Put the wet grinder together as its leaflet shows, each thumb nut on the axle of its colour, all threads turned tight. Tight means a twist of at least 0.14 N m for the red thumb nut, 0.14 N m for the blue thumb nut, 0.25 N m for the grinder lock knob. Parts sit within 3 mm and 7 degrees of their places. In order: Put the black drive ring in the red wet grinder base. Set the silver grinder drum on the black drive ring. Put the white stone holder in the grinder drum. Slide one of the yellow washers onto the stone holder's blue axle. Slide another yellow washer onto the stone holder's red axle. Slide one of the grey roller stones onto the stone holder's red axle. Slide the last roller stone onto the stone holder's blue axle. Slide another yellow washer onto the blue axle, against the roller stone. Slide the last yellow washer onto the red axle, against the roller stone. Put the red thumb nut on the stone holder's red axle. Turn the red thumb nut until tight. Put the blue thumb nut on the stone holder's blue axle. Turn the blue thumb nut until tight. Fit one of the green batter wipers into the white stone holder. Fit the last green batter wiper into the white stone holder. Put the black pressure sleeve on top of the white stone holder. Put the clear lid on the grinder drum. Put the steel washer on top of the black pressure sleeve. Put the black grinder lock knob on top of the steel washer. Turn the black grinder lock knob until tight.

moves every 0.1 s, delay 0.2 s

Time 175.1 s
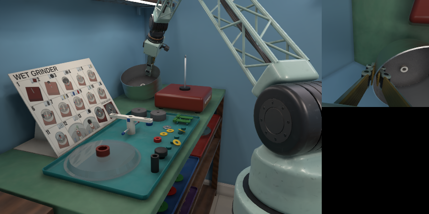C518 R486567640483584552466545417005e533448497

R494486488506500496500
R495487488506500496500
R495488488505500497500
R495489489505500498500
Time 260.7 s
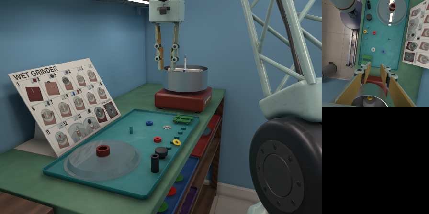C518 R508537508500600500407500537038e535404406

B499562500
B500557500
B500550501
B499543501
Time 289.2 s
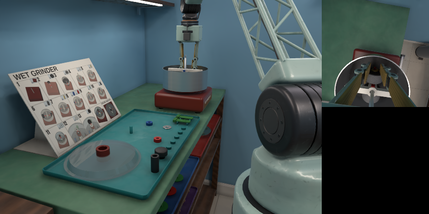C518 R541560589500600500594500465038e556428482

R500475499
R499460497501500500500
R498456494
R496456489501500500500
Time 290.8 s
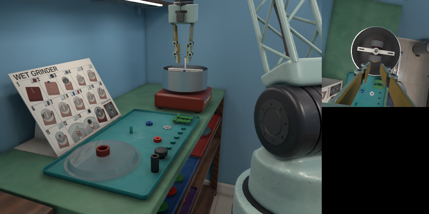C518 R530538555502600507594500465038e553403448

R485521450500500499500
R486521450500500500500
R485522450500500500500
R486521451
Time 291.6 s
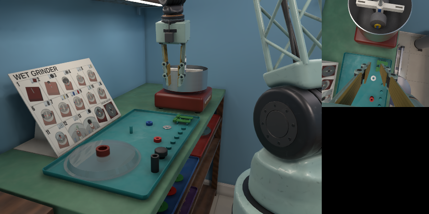C518 R517556515504599512594500465038e548393426

R486522450499500500500
R486521451500500500500
R485521450
R485521450499500500500
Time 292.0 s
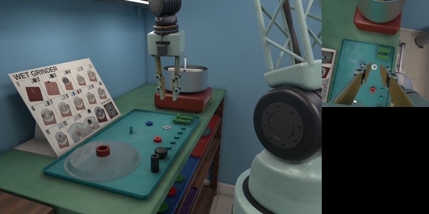C518 R510566494505599514594500465038e544391418

R486522451499500500500
R486522452
R487521455500500501500
R490519469
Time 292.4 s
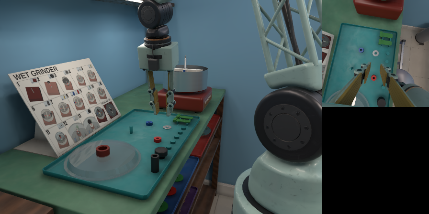C518 R504574474507598517594500465038e538391413

R495517482
R499511494
hold
hold
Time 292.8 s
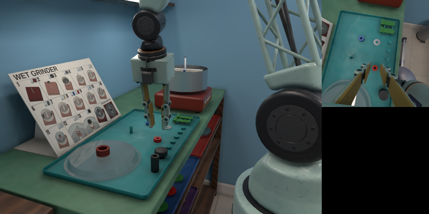C518 R500582463507598518594500465038e531392411

hold
R499508500
R499515500
R499520500
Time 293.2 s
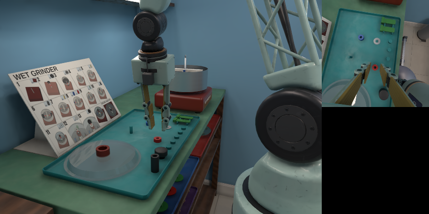C518 R500582463506598517594500465038e530392412

R500519499
R500517499500500500500
R500514499
R500507500
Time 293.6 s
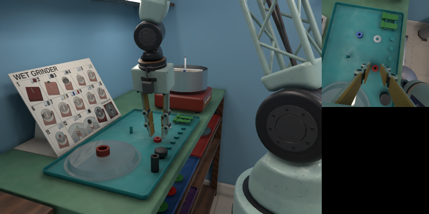C518 R500590462506599516594500465038e525396418

hold
R500500500
hold
R500500500500500500488
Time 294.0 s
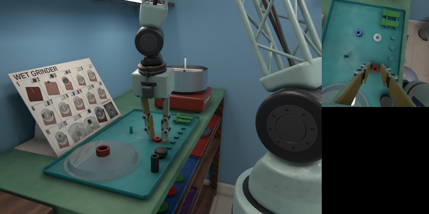C518 R500593462506599516594500465038e522398421

R500500500
hold
hold
hold
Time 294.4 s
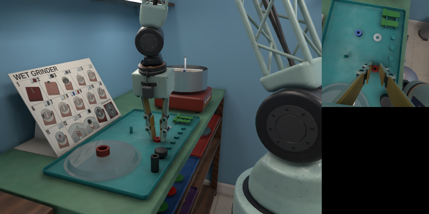C518 R500593462506599516594500465027e522398421

hold
R501489503
R502477508
R506470520499500501500
R509471533498500500500
R513471544497500500500
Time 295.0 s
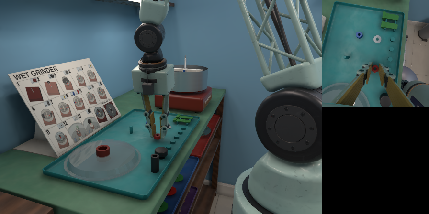C518 R500588464506598516594500465027e525396418

R514471547
R515472550499501500500
R515471550499501500500
R515471550
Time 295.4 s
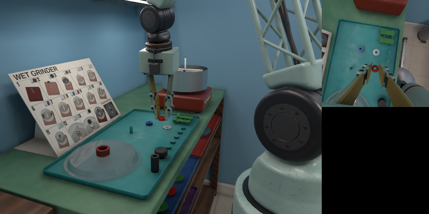C518 R505576479505599512594500465027e537392418

R515472550500500499500
R515472550500500499500
R515472550500500500500
R515472549500500500500
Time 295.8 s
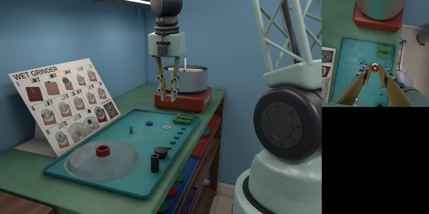C518 R511564499503600509594500465027e545392422

R515472550500500499500
R515472550500500499500
R515472550500500499500
R515472550500500499500
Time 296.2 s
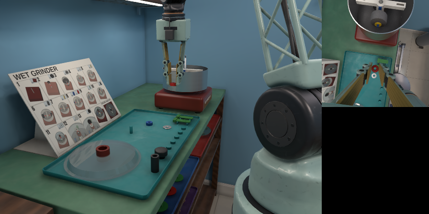C518 R518552519502600507594500465027e549394428

R515473550500500500500
R515473550500500500500
R515473550499500500500
R514473551
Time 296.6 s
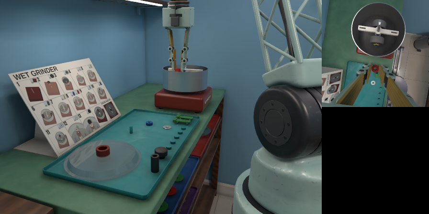C518 R524541539501600504594500465027e552397437

R516473551500500499500
R516472550500500500500
R515474549499500500500
R513480543
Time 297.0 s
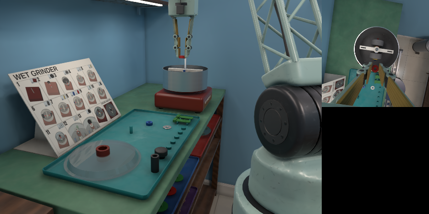C518 R530528559501600502594500466027e554404449

R510488535500501500500
R507505522
R504521511500500500500
R501528504
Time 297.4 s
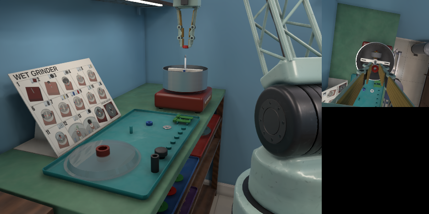C518 R536519576500600499594500466027e556412463

R501526502
R500524501
R501524501
R500524499501500500497
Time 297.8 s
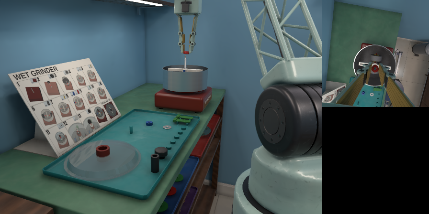C518 R537529579499600498594500466027e556416468

R499522497
R499518496
R499515498
R500513499
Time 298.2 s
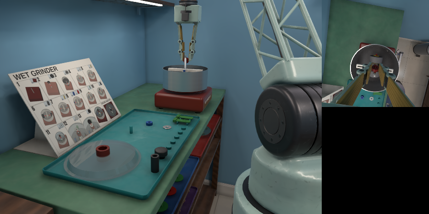C518 R537538579500600499594500466028e555417469

R500511500
R500507500
hold
hold
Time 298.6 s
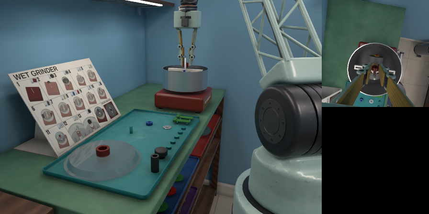C518 R536544579500600500594500466027e555418470

R504499511500501500490
R508496523500501500490
R511502534500501500490
R512511535
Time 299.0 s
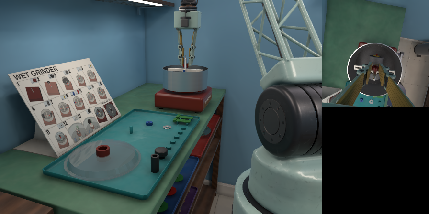C518 R537544580500600500594500465027e555418471

R509527528
R505535515
R502533506
R501525501
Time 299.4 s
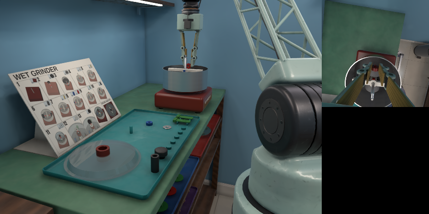C518 R542548593499600498593500465027e557428483

R500514499
hold
R500499498
R499500496
